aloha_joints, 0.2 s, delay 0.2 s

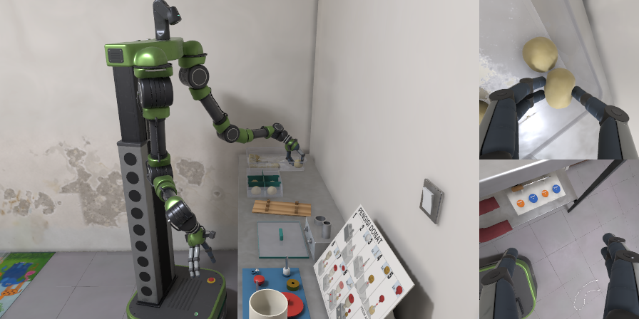R joints 55 -17 109 32 -99 38, 321 -438 803, 32 -28 -91, -16 -96 24, 126, tips 0 -75 146, 12 74 147, -12 74 147. L joints 46 25 63 54 -63 94, 586 596 849, 33 7 -94, 89 -35 29, 38, tips 0 27 144, 12 -28 146, -12 -28 146. Torso joints 672. Base. Camera 717 -1535 1672, -21 91 -36, 98 22 -1
[0.809, 0.429, 1.108, 0.949, -1.092, 1.645, 0.30, 0.000, 0.027, 0.144, 0.012, -0.028, 0.146, -0.012, -0.028, 0.146, 0.958, -0.290, 1.907, 0.552, -1.737, 0.669, 1.00, 0.000, -0.075, 0.146, 0.012, 0.074, 0.147, -0.012, 0.074, 0.147, 0.672, 0.000, 0.000, 0.000]

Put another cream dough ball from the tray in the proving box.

[0.810, 0.419, 1.231, 0.907, -1.161, 1.744, 0.20, 0.000, 0.026, 0.145, 0.012, -0.025, 0.146, -0.012, -0.027, 0.146, 0.958, -0.290, 1.906, 0.552, -1.736, 0.669, 1.00, 0.000, -0.075, 0.146, 0.012, 0.074, 0.147, -0.012, 0.074, 0.147, 0.672, 0.000, 0.000, 0.000]
